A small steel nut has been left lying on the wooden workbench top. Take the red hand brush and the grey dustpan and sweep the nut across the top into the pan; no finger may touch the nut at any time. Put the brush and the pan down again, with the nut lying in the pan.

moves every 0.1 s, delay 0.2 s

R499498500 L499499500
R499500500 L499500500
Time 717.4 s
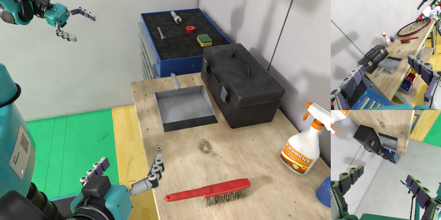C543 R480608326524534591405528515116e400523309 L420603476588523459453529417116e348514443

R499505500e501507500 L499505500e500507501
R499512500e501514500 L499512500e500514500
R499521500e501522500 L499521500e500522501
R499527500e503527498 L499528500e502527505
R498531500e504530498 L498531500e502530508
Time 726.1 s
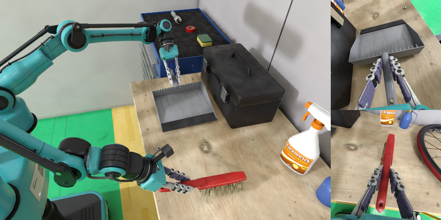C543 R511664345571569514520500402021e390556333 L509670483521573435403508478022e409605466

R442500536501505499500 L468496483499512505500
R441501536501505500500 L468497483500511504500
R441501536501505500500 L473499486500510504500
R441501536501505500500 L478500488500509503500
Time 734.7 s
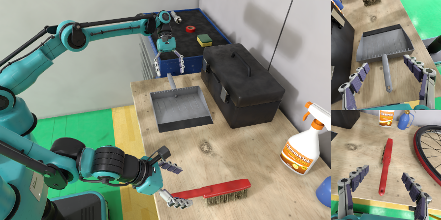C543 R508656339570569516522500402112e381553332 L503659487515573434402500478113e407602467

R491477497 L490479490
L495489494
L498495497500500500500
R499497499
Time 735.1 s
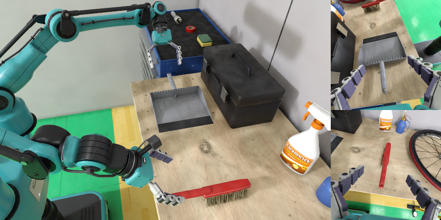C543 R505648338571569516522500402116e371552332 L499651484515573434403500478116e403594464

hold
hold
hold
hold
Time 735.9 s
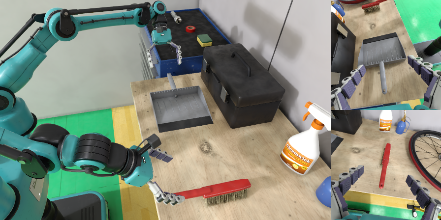C543 R505647338571569516522500402116e370552332 L499651484515573434403500478116e403593463

hold
hold
hold
hold
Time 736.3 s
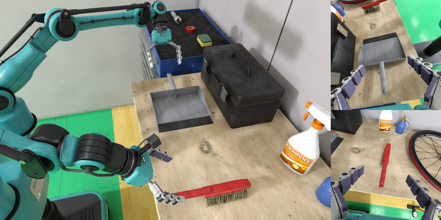C543 R505647338571569516522500402116e370552332 L499651484515573434403500478116e403593463

done
